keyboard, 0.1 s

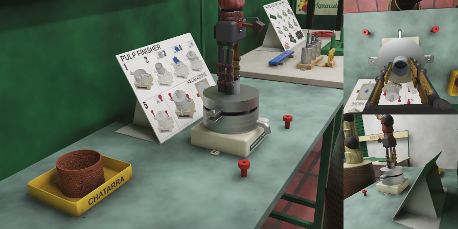R 155 324 1044, 0 100 0, -55 0 -83, 50. Base. Camera 510, -2 37 93, 100 5 0

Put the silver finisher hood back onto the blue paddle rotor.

> f1 x10
